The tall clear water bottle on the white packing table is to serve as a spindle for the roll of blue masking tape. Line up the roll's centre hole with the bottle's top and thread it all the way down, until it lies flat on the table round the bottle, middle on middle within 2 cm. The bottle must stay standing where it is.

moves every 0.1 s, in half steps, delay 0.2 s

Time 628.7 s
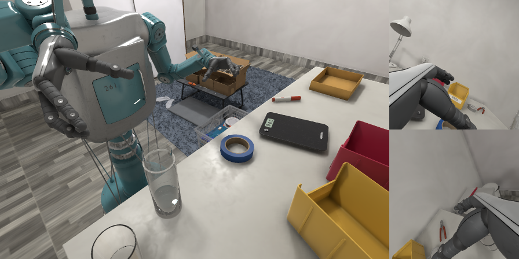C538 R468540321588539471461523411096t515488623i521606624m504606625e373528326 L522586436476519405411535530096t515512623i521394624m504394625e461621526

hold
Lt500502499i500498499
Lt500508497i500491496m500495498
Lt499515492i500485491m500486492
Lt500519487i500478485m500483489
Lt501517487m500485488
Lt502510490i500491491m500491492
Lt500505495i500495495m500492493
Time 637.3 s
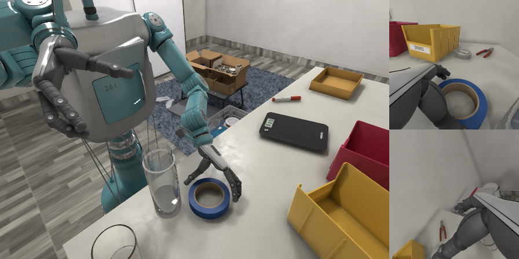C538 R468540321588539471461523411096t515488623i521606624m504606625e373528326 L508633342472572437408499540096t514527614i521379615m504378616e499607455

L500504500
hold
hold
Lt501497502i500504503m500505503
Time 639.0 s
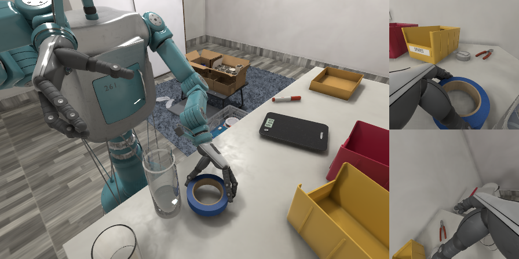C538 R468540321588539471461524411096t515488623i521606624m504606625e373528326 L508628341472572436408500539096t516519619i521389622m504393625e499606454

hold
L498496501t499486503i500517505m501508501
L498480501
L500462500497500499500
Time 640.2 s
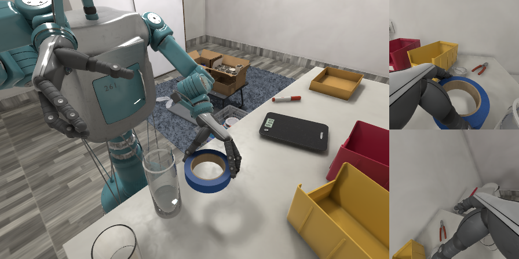C538 R468540321588539471461524411096t515488623i521606624m504606625e373528326 L508603341472571436408500540096t515518620i522390622m504393625e505596450

L486410499e508454473
L471416493497502499500e499456470
L447440491
L427464489e488474470
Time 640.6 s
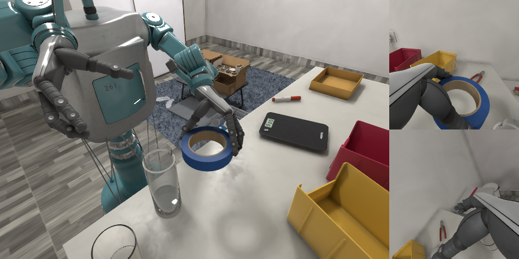C538 R468540321588539471461523411096t515488623i521606624m504606625e373528326 L508584341472571435409501541096t515518620i522390622m504393625e508586445

L417492487e494474478
L421508487497502499500e498474485
L434516489e499478489
L448516493e497480490
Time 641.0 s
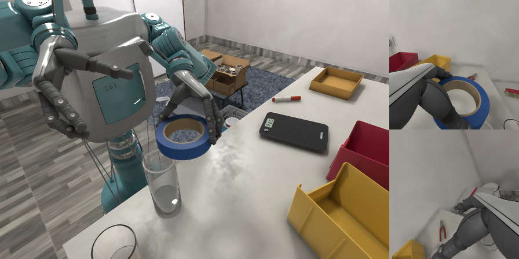C538 R468540321588539471461524411096t515488623i521606624m504606625e373528326 L495572339472570435409502542096t515518620i522390622m504393625e506580439

L462512494e498484492
L475508496e499488494
L487504498
hold
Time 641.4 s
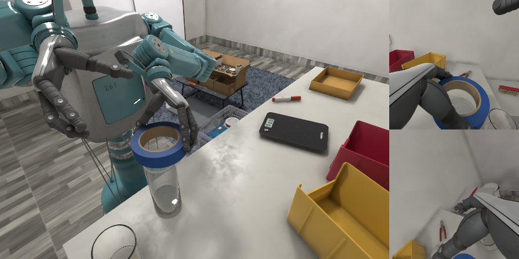C538 R468540321588539471461523411096t515488623i521606624m504606625e373528326 L481576337471569434409503542096t515518620i522390622m504393625e506575437

hold
L501500502
L501508502503500501500i499515505m500509502
L500516500505500502500e505492502
L500520500e509490504
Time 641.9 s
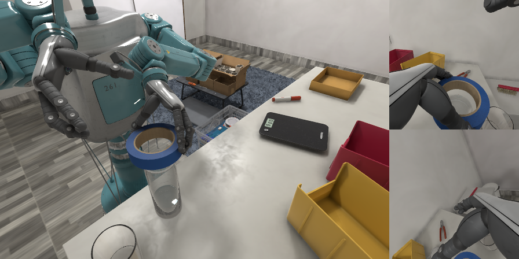C538 R468540321588539471461524411096t515488623i521606624m504606625e373528326 L480576337471569434410503543096t515518620i522390622m504393625e506575436

L501520502e508494507
L498522501e504504507
L498522501
L500524500
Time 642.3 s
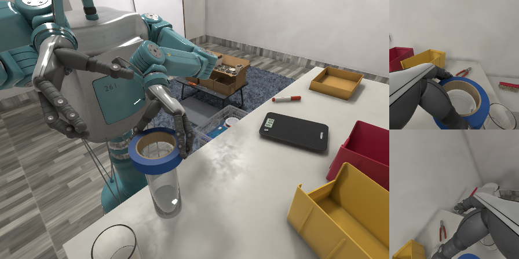C538 R468540321588539471461524411096t515488623i521606624m504606625e373528326 L480580337471571436409501542096t515518620i522389622m504393626e507574437

L502522499
L500524500
L500526500
L500530500
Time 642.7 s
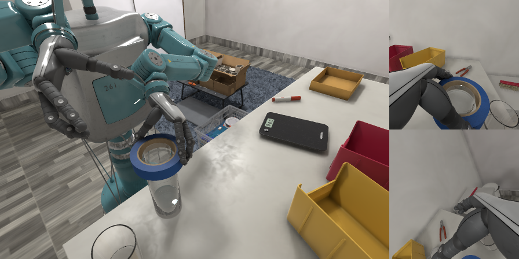C538 R468540321588539471461524411096t515488623i521606624m504606625e373528326 L480585337471571436410501543096t515518620i522389622m504393626e507576438

L500536500
L500548500e499522510
L500558500e500526512
L501566502t498487503m501509501e496532514
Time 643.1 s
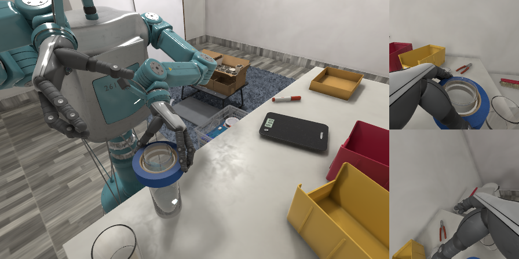C538 R468540321588539471461524411096t515488623i521606624m504606625e373528326 L480592337471571436410501543096t515518620i522389622m504393626e506580439

L500568500e492534514
L500566500e491532512
L500568500e491532512
L501568502e489530513
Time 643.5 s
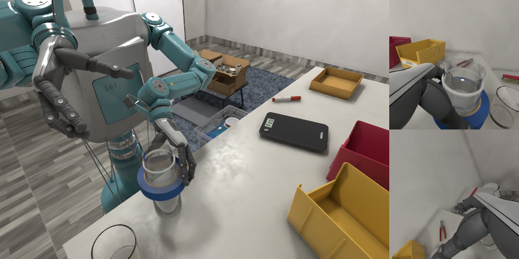C538 R468540321588539471461524411096t515488623i521606624m504606625e373528326 L480605337471571436410501543096t515518620i522389622m504393626e505586442

L501568502e488530511
L498566501e487528510
L500566500e484528509
L500556500e486522508
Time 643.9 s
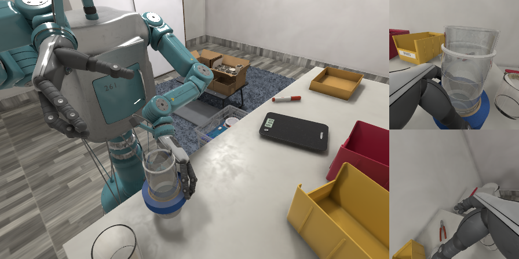C538 R468540321588539471461524411096t515488623i521606624m504606625e373528326 L480619337471571436410501543096t515518620i522389622m504393625e503593444

L498548501
L500532500
L500520500
L500510500
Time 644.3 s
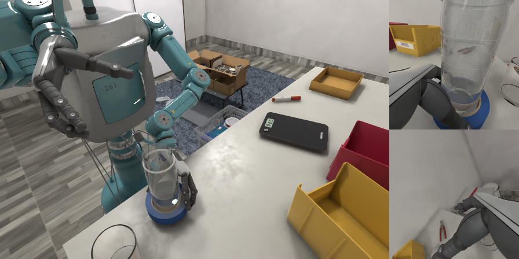C538 R468540321588539471461523411096t515488623i521606624m504606625e373528326 L480632337471571436410501543096t515518620i522389622m504393625e500598446

Lt500490503i498511504m501506501
Lt500497501i499504501m500502500
Lt500501500i500499500m500499500
Lt499501499i500499499m500499499
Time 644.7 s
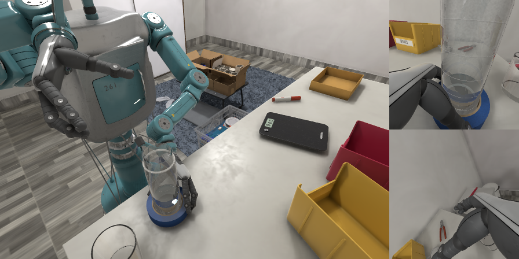C538 R468540321588539471461523411096t515488623i521606624m504606625e373528326 L480634337471571436410501543096t515518620i522389622m505393625e499599446

Lt499501499i500496498m500498499
Lt499502498i500495497m500497498
Lt500503498i499492495m500492496
Lt501510493i499493493m500489493
Lt502507496i499488490m500490493
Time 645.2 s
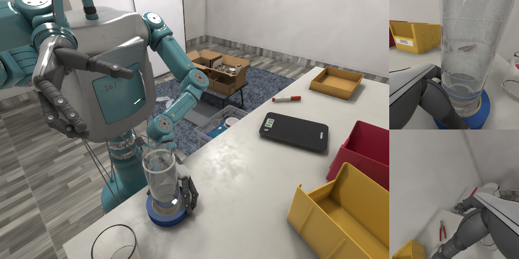C538 R468540321588539471461524411096t515488623i521606624m504606625e373528326 L480634337471571436410501543096t514522618i522387621m505391624e499599446

Lt499503497i500491492
Lt500498500i500498498
hold
hold
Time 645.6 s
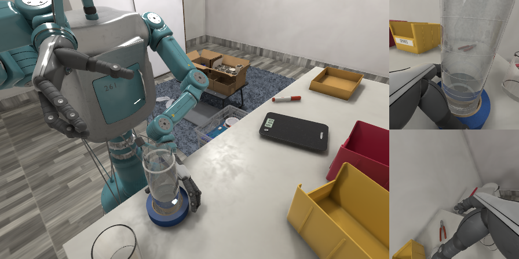C538 R468540321588539471461524411096t515488623i521606624m504606625e373528326 L480635337471571436410501543096t515529613i521375612m505379617e499599446

hold
L505488509
L509472520
L518454536
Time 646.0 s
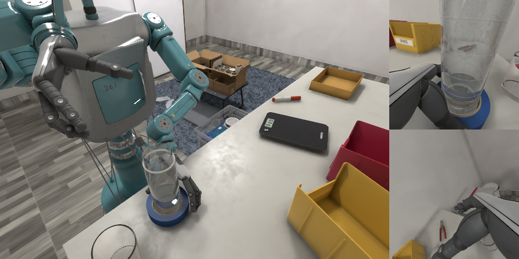C538 R468540321588539471461524411096t515488623i521606624m504606625e373528326 L480635337471571436410501543096t515526614i521378614m505379616e499599446

L521440545e547478533
L527428556e555470540
L527424560e552470544
L527426560e546470545
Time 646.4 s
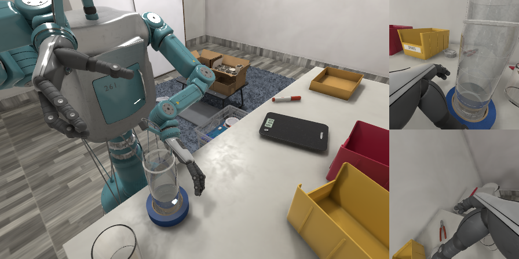C538 R468540321588539471461524411096t515488623i521606624m504606625e373528326 L483624345471571436409501542096t515526614i521379614m505379616e506597451

L524434555e539470540
L519450542
L513466527
L507482512
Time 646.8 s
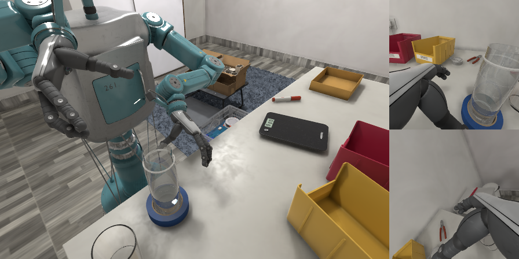C538 R468540321588539471461524411096t515488623i521606624m504606625e373528326 L489609358471571435409501542096t515526614i521379614m505379616e516591460

hold
hold
hold
hold
